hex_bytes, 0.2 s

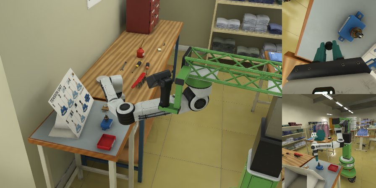R -128 1093 1484, 0 100 0, -90 0 -45, 24. Base. Camera 1171, 1 54 84, 100 -3 0

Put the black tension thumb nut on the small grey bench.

7D87998957FF800D74DB6800800800
